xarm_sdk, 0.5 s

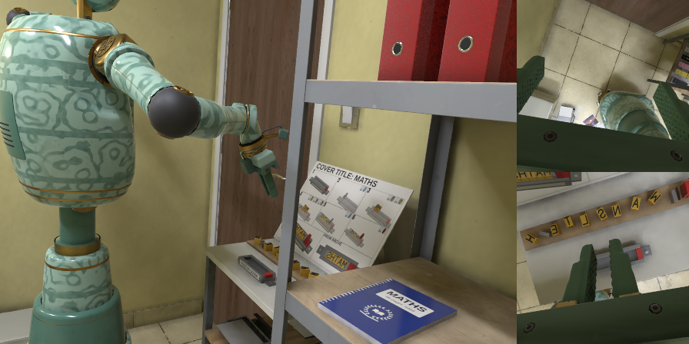R 352 -441 228, 44 -12 -89, -27 -96 0, 15. L 332 391 466, 43 -3 -90, -3 -100 2, 110. Base. Camera -383 -1201 481, 66 73 -19, 75 -66 7
right.set_servo_cartesian([351.7, -440.9, 228.4, -179.9, -27.5, -15.6])
right.set_gripper_position(114)
left.set_servo_cartesian([332.1, 390.7, 465.6, 178.8, -25.8, -1.4])
left.set_gripper_position(850)
base.move(0.0, 0.0, 0.0)

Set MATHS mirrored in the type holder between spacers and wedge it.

right.set_servo_cartesian([372.3, -419.9, 198.4, -180.2, -21.6, -41.0])
base.move(-0.1, 0.0, 0.0)
